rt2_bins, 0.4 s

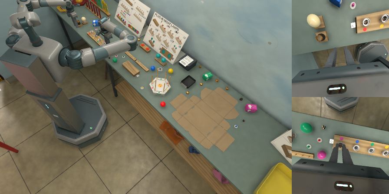R 558 -210 61, 0 0 -100, 46 89 0, 15. L 696 202 81, 0 0 -100, -53 -85 0, 29. Base. Camera -629 -972 1364, 50 16 -85, 32 -95 1

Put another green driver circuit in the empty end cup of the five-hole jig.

0 128 129 119 128 128 128 255 128 128 128 128 128 128 197 128 128 128
